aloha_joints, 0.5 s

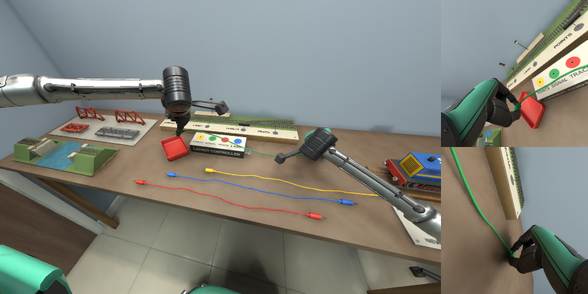R joints 62 34 -58 100 3 -87 27, 630 -208 15, 19 -60 -78, 98 18 10, 1, tips 12 35 124, 16 58 126, 7 44 67, -10 40 58, -21 40 53. L joints 129 55 -115 118 58 -90 73, 535 270 123, -5 36 -93, -96 -29 -6, 2, tips 12 -34 124, 16 -58 126, 7 -44 64, -10 -42 58, -21 -41 52. Torso joints 169. Base. Head 15 31. Camera 183 23 416, 70 22 -68, 25 -97 -6
[2.251, 0.959, -2.008, 2.060, 1.005, -1.575, 1.271, 0.02, 0.012, -0.034, 0.124, 0.016, -0.058, 0.126, 0.007, -0.044, 0.064, -0.010, -0.042, 0.058, -0.021, -0.041, 0.052, 1.076, 0.602, -1.012, 1.744, 0.059, -1.523, 0.476, 0.01, 0.012, 0.035, 0.124, 0.016, 0.058, 0.126, 0.007, 0.044, 0.067, -0.010, 0.040, 0.058, -0.021, 0.040, 0.053, 0.169, 0.000, 0.000, 0.000, 0.257, 0.538]

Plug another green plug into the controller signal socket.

[2.213, 1.106, -1.946, 1.967, 1.080, -1.336, 1.169, 0.00, 0.014, -0.042, 0.122, 0.017, -0.051, 0.124, 0.007, -0.044, 0.064, -0.010, -0.042, 0.057, -0.021, -0.041, 0.052, 1.136, 0.471, -0.828, 1.726, 0.249, -1.615, 0.536, 0.00, 0.014, 0.043, 0.123, 0.017, 0.048, 0.123, 0.007, 0.045, 0.064, -0.011, 0.043, 0.057, -0.022, 0.041, 0.052, 0.170, 0.000, 0.000, 0.000, 0.256, 0.539]
